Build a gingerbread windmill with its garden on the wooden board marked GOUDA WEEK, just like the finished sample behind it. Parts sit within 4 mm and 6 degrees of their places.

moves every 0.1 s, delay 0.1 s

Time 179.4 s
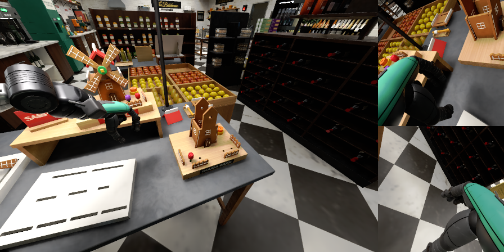C539 R620539288500600501557499582096t515488623i521606624m504606625r487607622l472604602e616520188 L451567325505600506461508408042t515481624i524425625m506425625r490460566l479461559e378534245 E496530

L437490492499497500500
L437491490498496500500
L437491489498496501500
L438492488499496501500
L438494486499496501500
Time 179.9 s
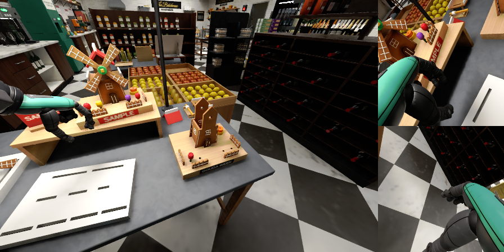C539 R620539288500600501557499582096t515488623i521606624m504606625r487607622l472604602e616520188 L418562320504600505467506406042t515481624i524425625m506425625r490460566l479461559e374535222 E496530

L438495485499496501500e501503473
L438495484498496501500e501505478
L438494484498496501500
L438495483499496501500
L438498482499496501500
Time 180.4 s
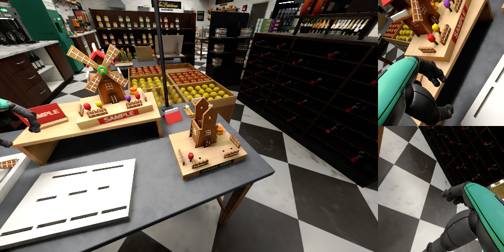C539 R620539288500600501557499582096t515488623i521606624m504606625r487607622l472604602e616520188 L386559312503600503473504404042t515481624i524425625m506425625r490460566l479461559e374537208 E496530

L439499481499496501500
L439501480499496501500
L440504479499496501500e500503498
L441508477499497501500
L443514476499497501500
